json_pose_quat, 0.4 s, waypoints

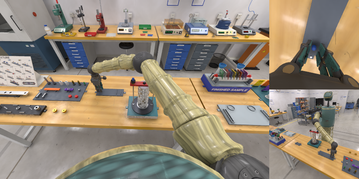R 901 115 42, -1 0 -100, -96 29 1, 26. Base. Head -15 46. Camera 128 -21 778, 67 -18 -72, -26 -97 0
{"arm": {"position": [0.901, 0.115, 0.042], "rotation": [0.003, 0.598, -0.802, -0.003], "gripper": 0.026}, "base": [0.000, 0.000, 0.000], "head": [-0.264, 0.805]}

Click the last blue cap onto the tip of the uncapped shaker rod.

{"arm": {"position": [0.901, 0.115, 0.029]}}
